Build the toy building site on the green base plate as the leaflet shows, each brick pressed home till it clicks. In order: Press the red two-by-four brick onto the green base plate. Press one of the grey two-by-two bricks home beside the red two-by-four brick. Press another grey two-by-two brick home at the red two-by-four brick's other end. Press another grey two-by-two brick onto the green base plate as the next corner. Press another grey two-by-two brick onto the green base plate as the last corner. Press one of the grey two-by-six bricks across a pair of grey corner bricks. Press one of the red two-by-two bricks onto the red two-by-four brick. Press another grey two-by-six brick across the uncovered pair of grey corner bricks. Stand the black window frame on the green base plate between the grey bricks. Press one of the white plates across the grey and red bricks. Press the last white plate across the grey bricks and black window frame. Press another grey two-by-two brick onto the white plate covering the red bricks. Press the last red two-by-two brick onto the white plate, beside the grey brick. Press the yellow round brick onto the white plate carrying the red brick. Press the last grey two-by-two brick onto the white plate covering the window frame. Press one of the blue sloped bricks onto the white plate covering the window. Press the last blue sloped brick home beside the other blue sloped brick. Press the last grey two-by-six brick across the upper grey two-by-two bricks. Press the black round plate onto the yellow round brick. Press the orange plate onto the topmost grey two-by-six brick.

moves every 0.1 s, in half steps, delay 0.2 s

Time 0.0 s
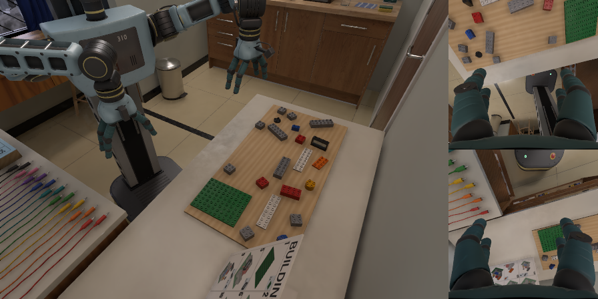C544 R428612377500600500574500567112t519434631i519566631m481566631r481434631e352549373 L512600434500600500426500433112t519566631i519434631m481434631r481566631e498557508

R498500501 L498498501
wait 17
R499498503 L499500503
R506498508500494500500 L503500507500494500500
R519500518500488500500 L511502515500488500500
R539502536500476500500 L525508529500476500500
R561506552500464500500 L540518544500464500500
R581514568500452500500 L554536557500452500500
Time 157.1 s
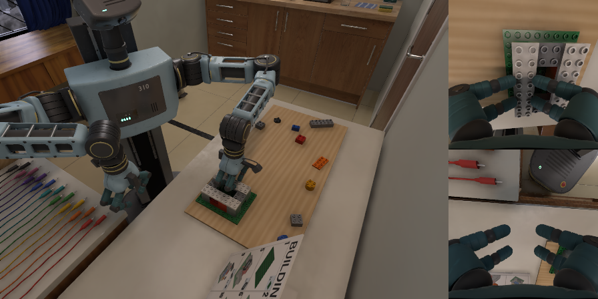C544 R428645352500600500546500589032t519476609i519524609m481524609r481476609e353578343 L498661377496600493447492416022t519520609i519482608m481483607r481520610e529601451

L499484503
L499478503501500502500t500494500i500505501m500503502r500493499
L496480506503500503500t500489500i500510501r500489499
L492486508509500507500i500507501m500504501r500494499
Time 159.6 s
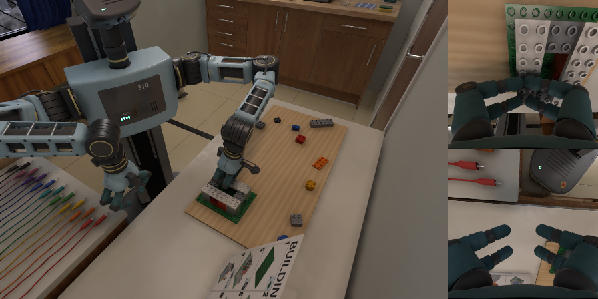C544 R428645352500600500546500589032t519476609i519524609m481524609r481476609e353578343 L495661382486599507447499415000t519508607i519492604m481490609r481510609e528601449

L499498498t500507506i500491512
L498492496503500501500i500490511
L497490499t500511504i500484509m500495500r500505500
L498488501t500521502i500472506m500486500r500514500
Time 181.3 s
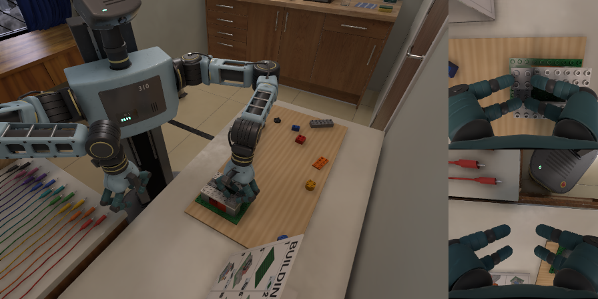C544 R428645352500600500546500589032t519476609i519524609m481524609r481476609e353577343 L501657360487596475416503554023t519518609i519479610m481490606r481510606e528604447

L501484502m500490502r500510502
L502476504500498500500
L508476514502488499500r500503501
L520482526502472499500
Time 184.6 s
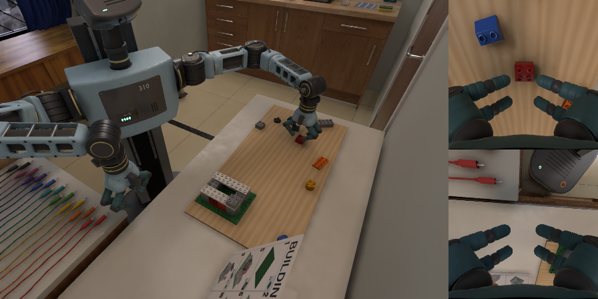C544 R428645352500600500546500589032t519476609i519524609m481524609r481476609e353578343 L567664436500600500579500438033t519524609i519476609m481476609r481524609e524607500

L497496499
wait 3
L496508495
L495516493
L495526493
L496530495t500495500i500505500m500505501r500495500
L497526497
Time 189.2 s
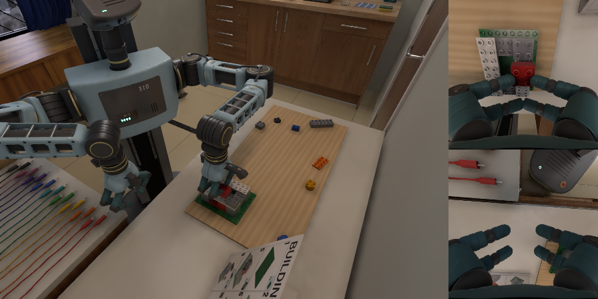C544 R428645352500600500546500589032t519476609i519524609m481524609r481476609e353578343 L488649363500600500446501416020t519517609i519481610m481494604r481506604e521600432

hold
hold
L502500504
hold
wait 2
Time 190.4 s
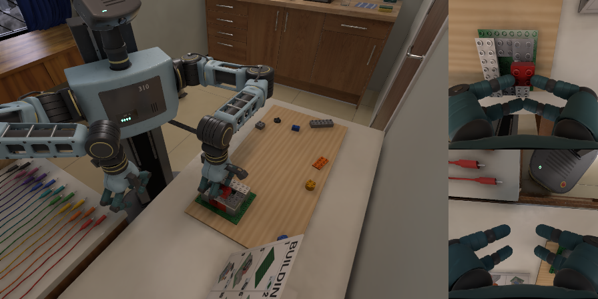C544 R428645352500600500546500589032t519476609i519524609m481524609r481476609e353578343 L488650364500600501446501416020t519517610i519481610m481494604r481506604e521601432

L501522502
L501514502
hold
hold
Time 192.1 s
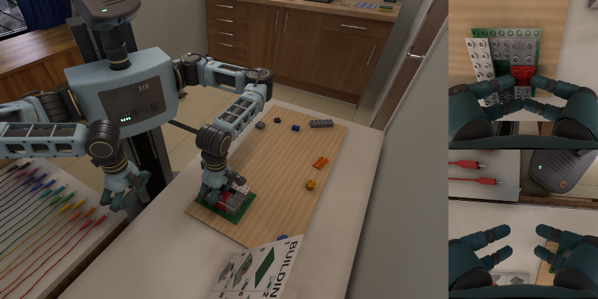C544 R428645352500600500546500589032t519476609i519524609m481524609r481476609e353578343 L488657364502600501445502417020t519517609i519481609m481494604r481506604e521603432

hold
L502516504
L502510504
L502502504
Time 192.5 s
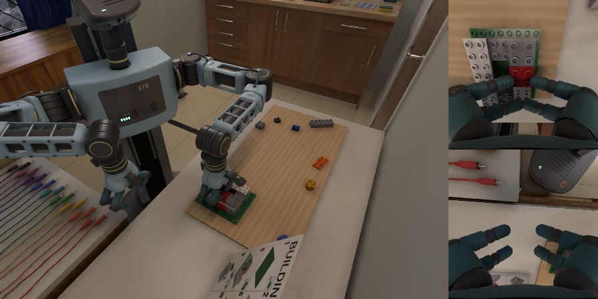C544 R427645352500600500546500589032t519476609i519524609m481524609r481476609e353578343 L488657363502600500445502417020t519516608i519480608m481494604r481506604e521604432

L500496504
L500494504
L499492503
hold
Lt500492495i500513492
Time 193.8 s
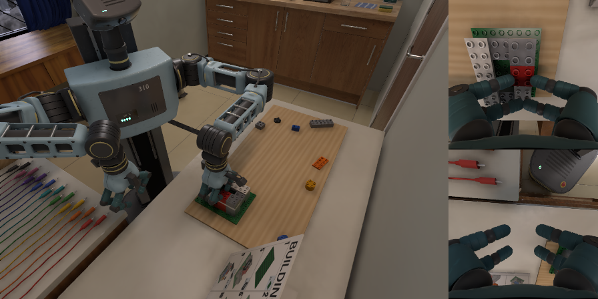C544 R428645352500600500546500589032t519476609i519524609m481524609r481476609e353578343 L488656364501600502445502417020t519517609i519481610m481493605r481507605e521603432

L499492503t500508501i500492502m500486503r500514503
L501480502t500505500i500497500m500486504r500514504
L506474504i500500499m500488503
L525476509500502500500m500493502r500506502
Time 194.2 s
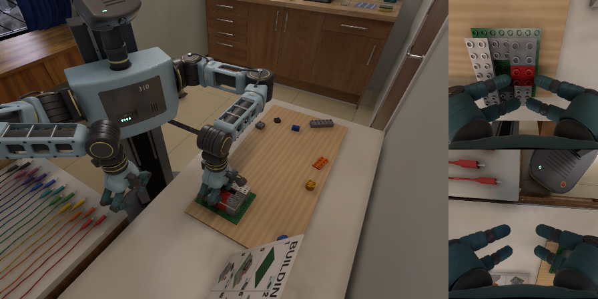C544 R428645352500600500546500589032t519476609i519524609m481524609r481476609e353578343 L488656364501600502445502417034t519524610i519474611m481483607r481517607e521603432

L551484518500504500500r500503501
L590492527500508500500r500502501
L625496539498510501500
L651498545498512501500
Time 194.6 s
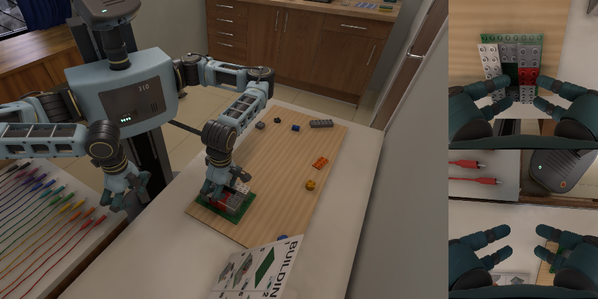C544 R428645352500600500546500589032t519476609i519524609m481524609r481476609e353578343 L494653365501600502443502418033t519524609i519476609m481476609r481523609e523602435

L667498551498512501500
L674498553500514500500
L677500554499514498500
L678504553499514498500
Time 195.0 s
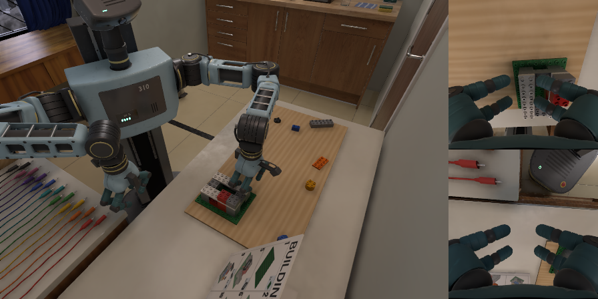C544 R428645352500600500546500589032t519476609i519524609m481524609r481476609e353578343 L518653372500600501438500421033t519524609i519476609m481476609r481524609e528603447

L676512552499514498500e508498536
L669532551499514498500e506506519
L654552546499512498500
L622558538499510498500
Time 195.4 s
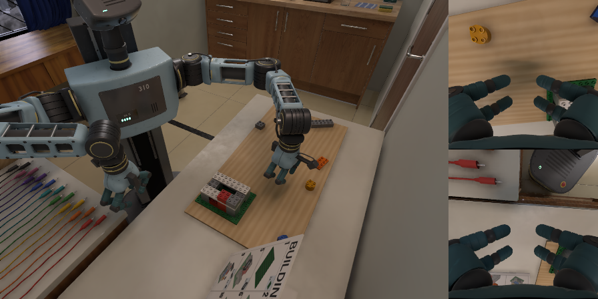C544 R428645352500600500546500589032t519476609i519524609m481524609r481476609e353578343 L544654379499600500433500426033t519524609i519476609m481476609r481524609e530604454

L588554528
L551536518
L525518509
hold
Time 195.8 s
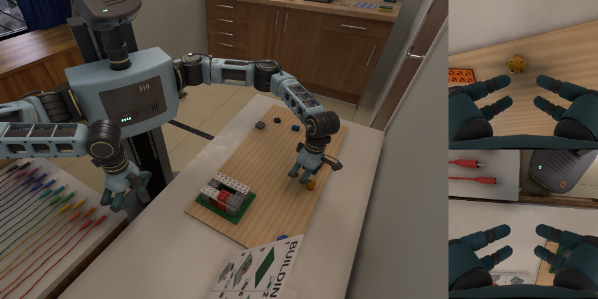C544 R428645352500600500546500589032t519476609i519524609m481524609r481476609e353578343 L561663384499600500429500429033t519524609i519476609m481476609r481524609e530606454

hold
hold
hold
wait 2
L496498500
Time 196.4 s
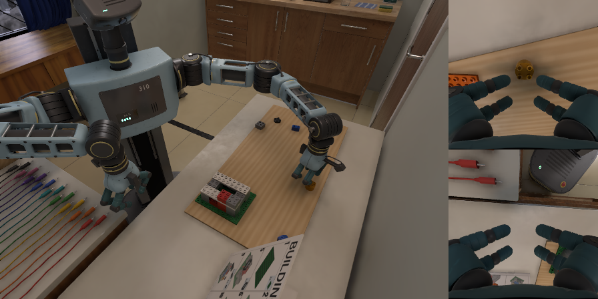C544 R428645352500600500546500589032t519476609i519524609m481524609r481476609e353578343 L562664384500600500429500429033t519524609i519476609m481476609r481524609e530607454

hold
L496498500
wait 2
L496506502500502500500
L496516502
L496526502
L496530502t500495500i500505500m500505500r500495500
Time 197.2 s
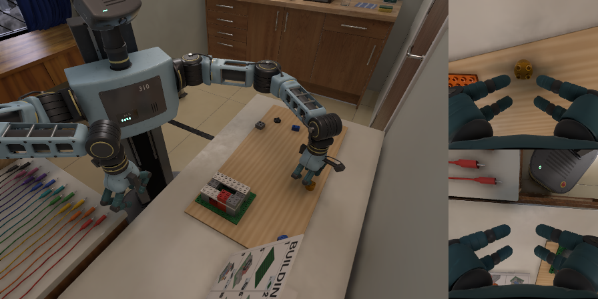C544 R428645352500600500546500589032t519476609i519524609m481524609r481476609e353578343 L562664384500600500429500429033t519524609i519476609m481476609r481524609e530607454

L496528502
L496522502t500495500i500505500r500495500
L498514501t500495500i500505500m500505500r500495500
Lt500495500i500505500m500505500r500495500
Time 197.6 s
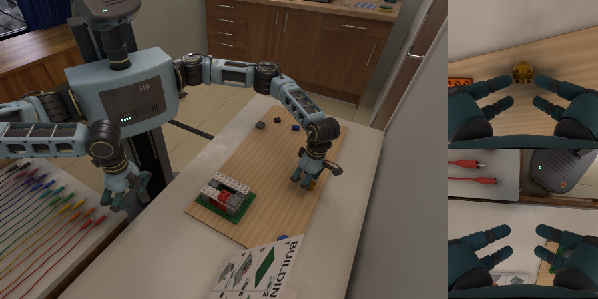C544 R428645352500600500546500589032t519476609i519524609m481524609r481476609e353578343 L561668384500600500429500430025t519520609i519479609m481480609r481520609e530609454

Lt500495500i500501500r500495500
L498504501t500500499m500505500r500495500
Lt500500499i500500499m500505500r500495500
Lr500496500
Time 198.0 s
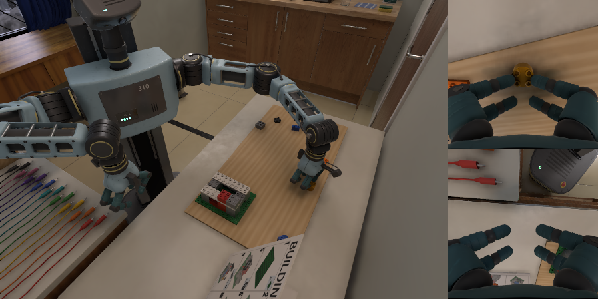C544 R428645352500600500546500589032t519476609i519524609m481524609r481476609e353578343 L561669384500600500429500430020t519517610i519481610m481485609r481515609e530609454

Lt500498499i500503499m500501499r500499498
Lt500495498i500507497m500503497r500496496
L498498501t500493496i500511494m500507494r500493493
L498492501t500492496r500493495
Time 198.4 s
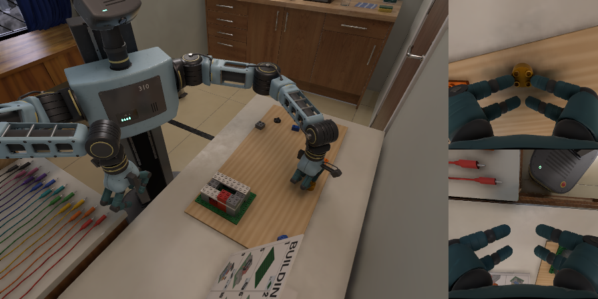C544 R428645352500600500546500589032t519476609i519524609m481524609r481476609e353578343 L561670384500600500429500430020t519517609i519481609m481489608r481510608e530609454

L498478501i500512494
L492460501r500497499
L473428498500498500500i500513493m500502499
L448402494500496500500
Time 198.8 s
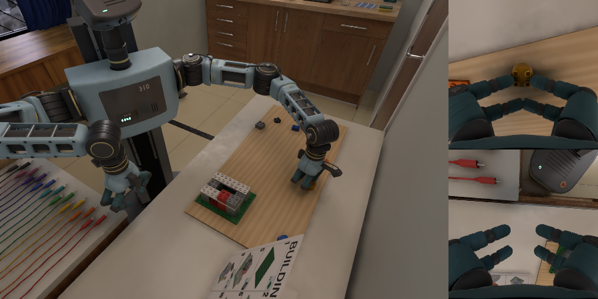C544 R428645352500600500546500589032t519476609i519524609m481524609r481476609e353578343 L561668384500600500429500430020t519516609i519480610m481493604r481506604e530608454

L408396489500494500500
L374406484500492500500
L347436482500490500500
L331462480501488502500
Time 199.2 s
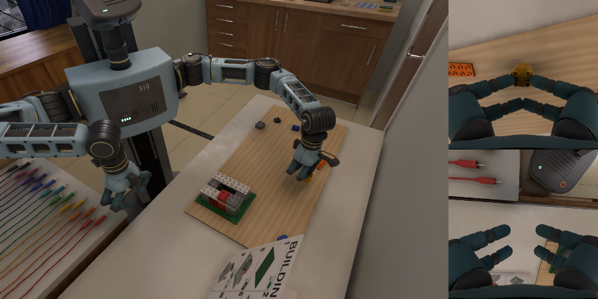C544 R428645352500600500546500589032t519476609i519524609m481524609r481476609e353578343 L551654382501600500430500428020t519516609i519480610m481493605r481505604e530604456

L322484479501488502500e496490480
L318494479501488502500e493488468
L315498478501488502500
L315500478501488502500
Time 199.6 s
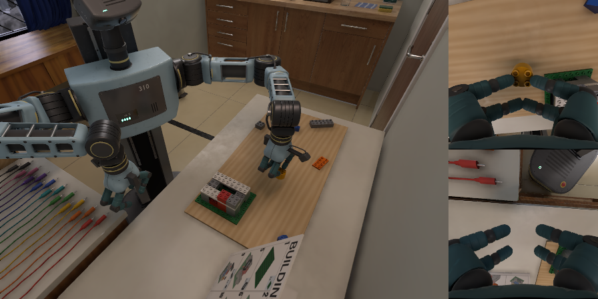C544 R428645352500600500546500589032t519476609i519524609m481524609r481476609e353578343 L526649379501600499435500424020t519516609i519480610m481493605r481505604e530602455

L315502478501486502500
L318502479501486502500i500513491m500503498
L327502480501488502500
L343502482501490502500
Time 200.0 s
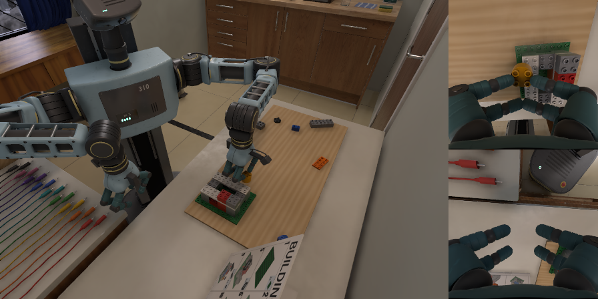C544 R428645352500600500546500589032t519476609i519524609m481524609r481476609e353578343 L499649375501600500440501420020t519516609i519480610m481493605r481505604e527601446

L375502485501492502500
L407500491499494503500
L445500497499496503500
L471500499
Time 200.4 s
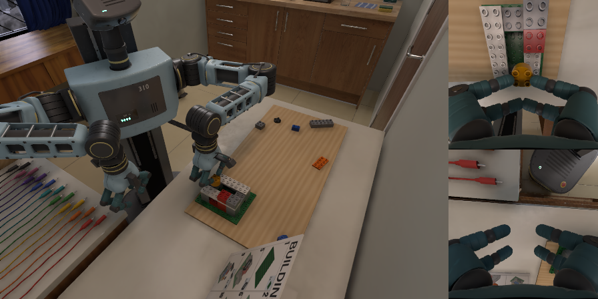C544 R428645352500600500546500589032t519476609i519524609m481524609r481476609e353578343 L478649373501600500444501417020t519516609i519480610m481493605r481505604e522600434

hold
hold
hold
hold
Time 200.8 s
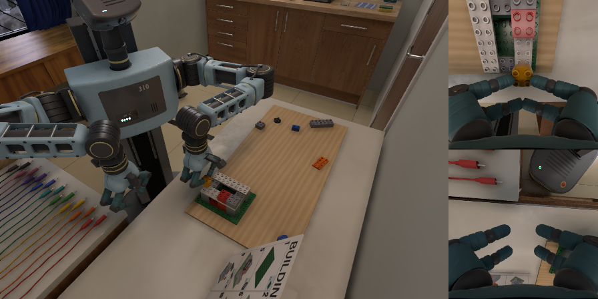C544 R428645352500600500546500589032t519476609i519524609m481524609r481476609e353578343 L475649372501600500445500417020t519516609i519480610m481493605r481505604e521600433

hold
hold
L502500504
hold
L502500504
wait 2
L498514501507500497500
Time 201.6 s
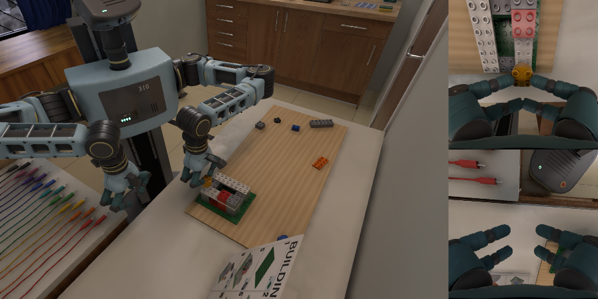C544 R428645352500600500546500589032t519476609i519524609m481524609r481476609e353578343 L475650373500600500445500417020t519516609i519480610m481493605r481505604e521600433

L497528497510500494500
L497534497512500493500
L499528498t500493497i500514490
L500518500504500498500
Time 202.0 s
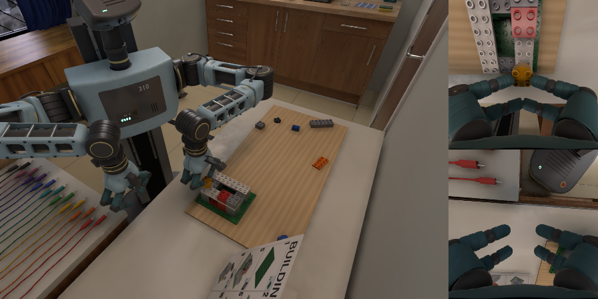C544 R428645352500600500546500589032t519476609i519524609m481524609r481476609e353578343 L475653372503600504445505417020t519516609i519480610m481493605r481505604e520601431

hold
hold
L499500503
hold
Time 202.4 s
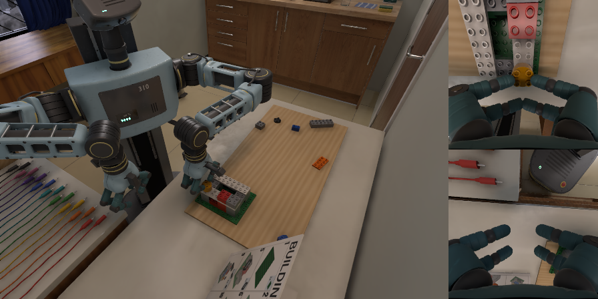C544 R428645352500600500546500589032t519476609i519524609m481524609r481476609e353578343 L475655372503600506445507417020t519517610i519481609m481493605r481505604e520602430

hold
L500500504492500506500t500492495i500512492
L500500504487500510500
L500500504488500512500
L502502504
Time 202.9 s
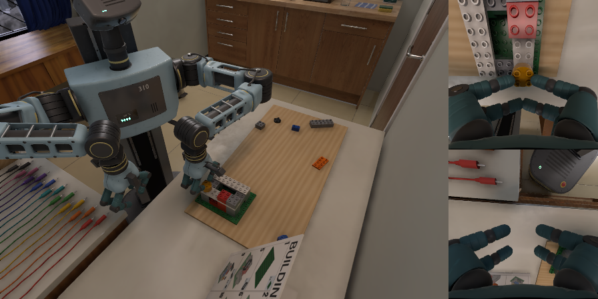C544 R428645352500600500546500589032t519476609i519524609m481524609r481476609e353578343 L475655372502600504445505417020t519517610i519481609m481493605r481505604e521602431

L501504502
L499506503
L499508503
L498512501
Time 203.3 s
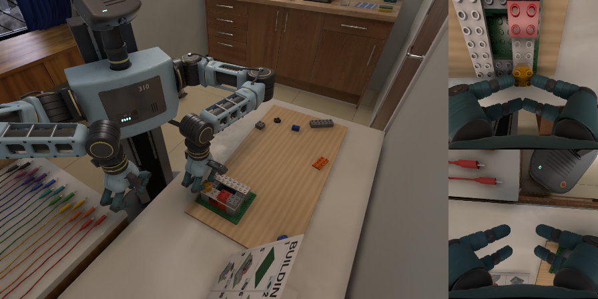C544 R428645352500600500546500589032t519476609i519524609m481524609r481476609e353578343 L475655373498600500445499417020t519517610i519481609m481493605r481505604e522603434

L498518501
L500522500
L501528502
L503530501
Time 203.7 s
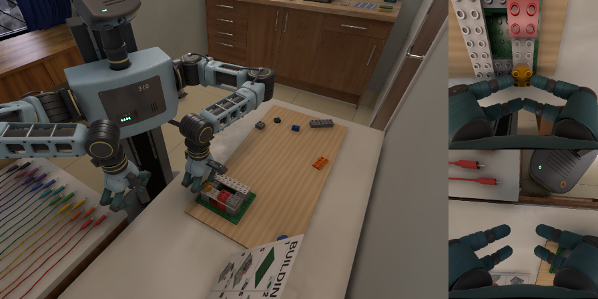C544 R428645352500600500546500589032t519476609i519524609m481524609r481476609e353578343 L475656373498600499445498417020t519516608i519480609m481493605r481505604e522604434

L501526502t500493496i500513493
hold
L499516503
L500510504
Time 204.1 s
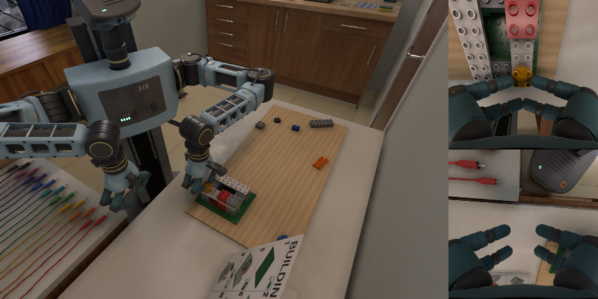C544 R427645352500600500546500589032t519476609i519524609m481524609r481476609e353578343 L475657372499600498445498417020t519517608i519480607m481493605r481505604e522604433

L500502504
L500496504
L500494504
L499492503
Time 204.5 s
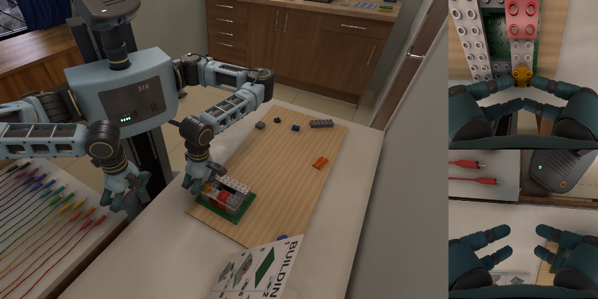C544 R428645352500600500546500589032t519476609i519524609m481524609r481476609e353578343 L475657372498600499445499417020t519517608i519481607m481493605r481505604e522604433

hold
hold
hold
hold
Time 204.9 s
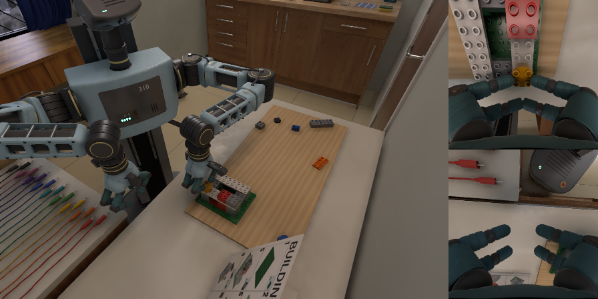C544 R428645352500600500546500589032t519476609i519524609m481524609r481476609e353578343 L475656372498600500445499417020t519517609i519481609m481493605r481505604e522604433

hold
L499500503t500496497i500507496m500501499r500499499
L499504503t500501500i500500499m500500499r500500499
Lt500502500i500498500m500498500r500502500
Lt500504500i500495500m500496500r500504500
L499498503t500507501i500493502m500487502r500514502
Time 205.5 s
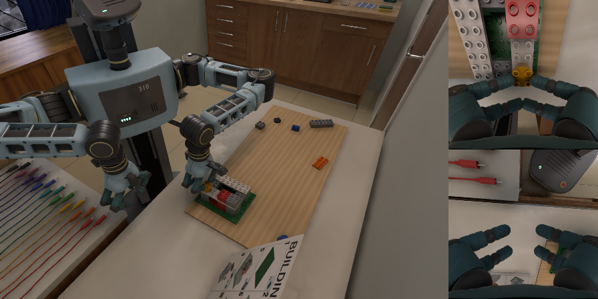C544 R428645352500600500546500589032t519476609i519524609m481524609r481476609e353578343 L475656372498600500445499417020t519517609i519481608m481492605r481506604e522604433

L501492502t500506500i500496501m500486503r500515503
L501480502i500499500m500488503r500513503
L502474506500496500500t500501500r500508503
L510476518500484500500m500496502
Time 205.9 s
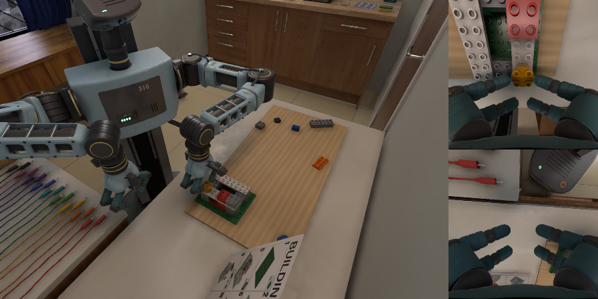C544 R428645352500600500546500589032t519476609i519524609m481524609r481476609e353578343 L475656373498600500445499417032t519524609i519475610m481481607r481518607e522604434

L522484532499468498500e516484532
L541494556499442498500
L559504579500418500500
L572510600500400500500
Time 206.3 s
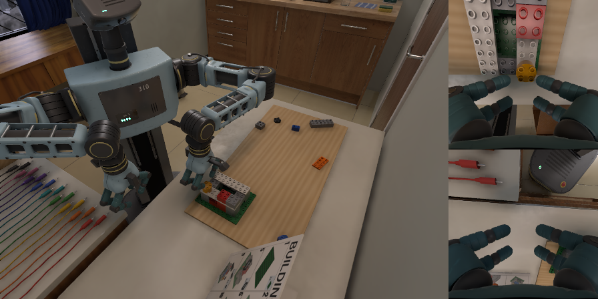C544 R428645352500600500546500589032t519476609i519524609m481524609r481476609e353578343 L477653375498600499452498412032t519524609i519476609m481476609r481524609e524602438

L581512611500388500500
L586514616502382499500
L589516619502378499500
L590516621503376501500
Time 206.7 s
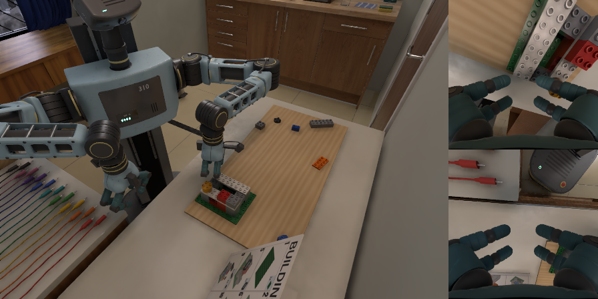C544 R428645352500600500546500589032t519476609i519524609m481524609r481476609e353578343 L487654389499600498501498400032t519524609i519476609m481476609r481524609e530603457

L591516623503376501500
L593516624504376500500
L593516624504376500500
L594516625504378500500
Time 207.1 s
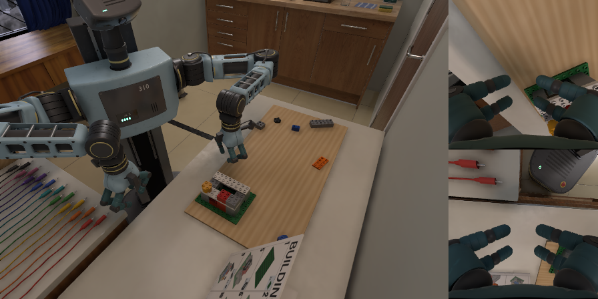C544 R428645352500600500546500589032t519476609i519524609m481524609r481476609e353578343 L501657406499600497560498420032t519524609i519476609m481476609r481524609e530605482

L595516627502378499500
L589516634502376499500
Re502500499 L584516638502376499500e410510627
L577516641504376500500e404508616
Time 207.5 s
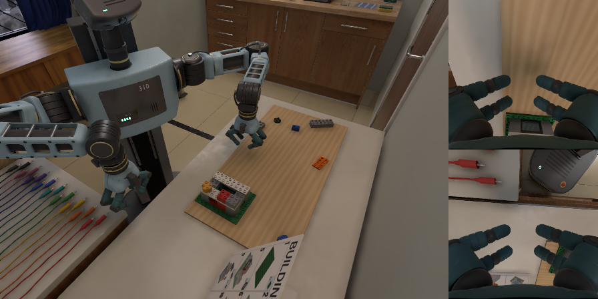C544 R428645352500600500546500589032t519476609i519524609m481524609r481476609e353578343 L516659425500600498596500471032t519524609i519476609m481476609r481524609e521607505

L570516640503378501500e401510596
L561516630503384501500e408506580
L554514618503396501500e418508563
L541512593503418501500
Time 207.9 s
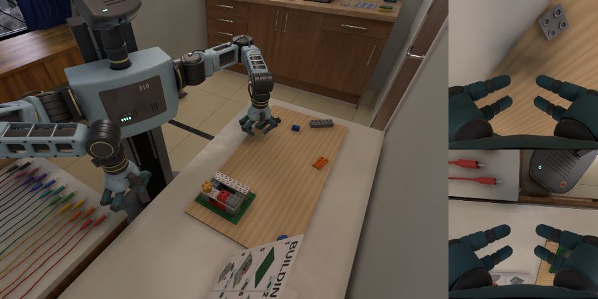C544 R428645352500600500546500589032t519476609i519524609m481524609r481476609e353578343 L528662445500600499594500534032t519524609i519476609m481476609r481524609e506608521

L531508567502440499500
L516504539502464499500
hold
hold
